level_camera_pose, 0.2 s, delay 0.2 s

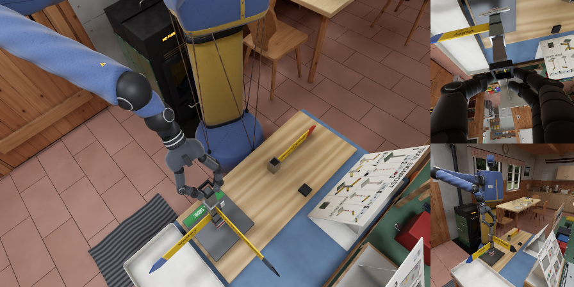R -96 748 305, 37 83 -41, 86 -14 49, 33, tips 0 -29 177, 15 31 178, -15 23 177. Base. Camera 1922, -8 85 52, 100 10 0
R476687326537583459586486549033t500500500i500500500m500500500 B500500500

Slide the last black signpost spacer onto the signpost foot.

R476696326537583458586486549018t500504499i500492498
